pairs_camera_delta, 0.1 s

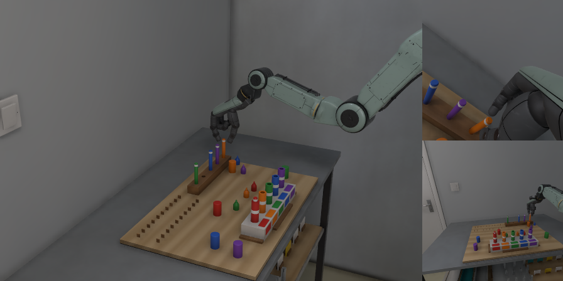R 47 -10 2011, 0 92 40, -91 -17 38, 12, tips 20 34 148, 20 78 150, 8 52 89, -14 48 79. Base. Camera 899, 0 -92 -39

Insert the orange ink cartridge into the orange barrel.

grip=-4 thumb thumb_x=+0 thumb_y=+3 thumb_z=+0 index index_x=+1 index_y=-5 index_z=+0 middle middle_x=+0 middle_y=+0 middle_z=-1 ring ring_x=+0 ring_y=+1 ring_z=-1 | base forward=+0 left=+0 turn_left=+0.0
